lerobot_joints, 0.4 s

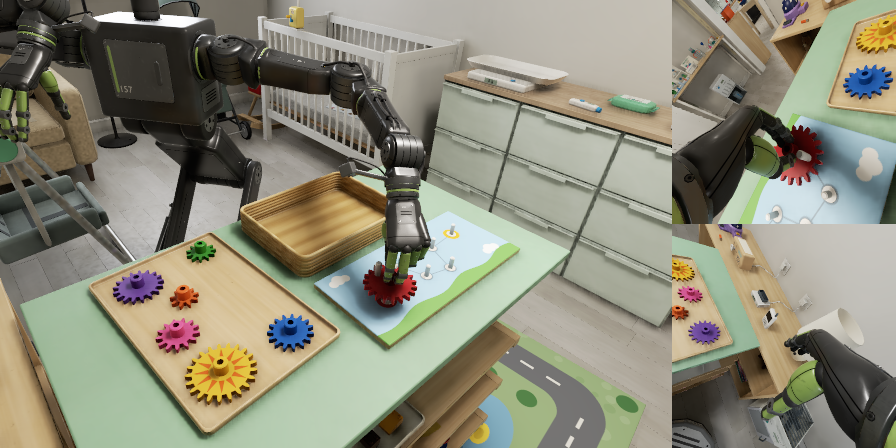R joints 106 19 -78 112 -107 102 -91, 426 -13 284, 0 0 -100, 100 0 0, 96, tips 15 -12 123, 21 106 124, 4 106 125, -13 107 122, -28 104 102. L joints 69 83 -77 59 101 -45 -13, 463 671 87, 1 -1 -100, -97 -26 -1, 15, tips 16 -29 124, 25 -58 126, 6 -60 125, -10 -42 56, -22 -42 51. Torso joints 356. Camera 1101 660 605, -82 -13 -55, -18 98 5
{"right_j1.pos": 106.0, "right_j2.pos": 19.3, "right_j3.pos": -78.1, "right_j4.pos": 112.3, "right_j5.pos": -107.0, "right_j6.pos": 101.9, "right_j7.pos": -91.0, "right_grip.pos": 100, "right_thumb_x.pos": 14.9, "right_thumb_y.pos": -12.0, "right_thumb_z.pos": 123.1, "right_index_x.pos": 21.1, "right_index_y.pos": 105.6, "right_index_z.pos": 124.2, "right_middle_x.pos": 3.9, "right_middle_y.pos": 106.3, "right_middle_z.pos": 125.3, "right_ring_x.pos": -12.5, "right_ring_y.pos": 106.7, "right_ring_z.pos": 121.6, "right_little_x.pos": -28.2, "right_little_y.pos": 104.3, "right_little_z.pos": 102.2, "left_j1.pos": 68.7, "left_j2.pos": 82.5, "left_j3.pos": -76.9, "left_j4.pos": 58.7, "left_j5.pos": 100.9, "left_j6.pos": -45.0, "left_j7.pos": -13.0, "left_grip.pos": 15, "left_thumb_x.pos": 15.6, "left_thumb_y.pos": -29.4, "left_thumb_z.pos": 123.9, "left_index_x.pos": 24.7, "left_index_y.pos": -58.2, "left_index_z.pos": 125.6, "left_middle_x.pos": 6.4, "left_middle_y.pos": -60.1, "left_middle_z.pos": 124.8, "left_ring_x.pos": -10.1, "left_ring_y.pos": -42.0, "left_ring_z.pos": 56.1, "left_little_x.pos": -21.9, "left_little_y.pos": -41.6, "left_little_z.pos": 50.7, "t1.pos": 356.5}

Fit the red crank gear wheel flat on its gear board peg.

{"right_j1.pos": 106.0, "right_j2.pos": 19.3, "right_j3.pos": -78.1, "right_j4.pos": 112.3, "right_j5.pos": -107.0, "right_j6.pos": 101.9, "right_j7.pos": -91.0, "right_grip.pos": 100, "right_thumb_x.pos": 14.9, "right_thumb_y.pos": -12.0, "right_thumb_z.pos": 123.1, "right_index_x.pos": 21.1, "right_index_y.pos": 105.6, "right_index_z.pos": 124.2, "right_middle_x.pos": 3.9, "right_middle_y.pos": 106.3, "right_middle_z.pos": 125.3, "right_ring_x.pos": -12.6, "right_ring_y.pos": 106.7, "right_ring_z.pos": 121.6, "right_little_x.pos": -28.2, "right_little_y.pos": 104.3, "right_little_z.pos": 102.2, "left_j1.pos": 66.8, "left_j2.pos": 83.0, "left_j3.pos": -77.2, "left_j4.pos": 59.2, "left_j5.pos": 104.0, "left_j6.pos": -41.8, "left_j7.pos": -14.1, "left_grip.pos": 0, "left_thumb_x.pos": 17.6, "left_thumb_y.pos": -49.4, "left_thumb_z.pos": 116.9, "left_index_x.pos": 21.8, "left_index_y.pos": -46.3, "left_index_z.pos": 121.2, "left_middle_x.pos": 5.7, "left_middle_y.pos": -50.4, "left_middle_z.pos": 120.2, "left_ring_x.pos": -10.2, "left_ring_y.pos": -42.2, "left_ring_z.pos": 56.0, "left_little_x.pos": -21.3, "left_little_y.pos": -41.0, "left_little_z.pos": 51.1, "t1.pos": 356.5}
